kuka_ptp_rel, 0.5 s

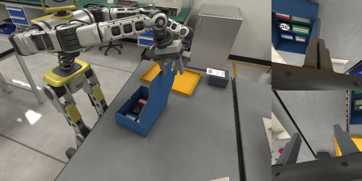R joints 105 -2 -94 42 95 -78 -48, 629 19 333, 35 14 -92, -93 -2 -36, 62. L joints 93 38 -101 59 123 -73 -75, 581 211 202, 4 -47 -88, 100 2 3, 2. Torso joints 430. Base. Camera 806 -545 702, -41 66 -64, 85 53 1

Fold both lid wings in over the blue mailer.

R: PTP_REL {A1 2.71, A2 14.24, A3 -3.16, A4 39.02, A5 -3.62, A6 3.13, A7 25.23}
L: PTP_REL {A1 1.21, A2 15.53, A3 -2.30, A4 29.05, A5 -14.06, A6 21.36, A7 8.57}
L: GRIP(0.0)
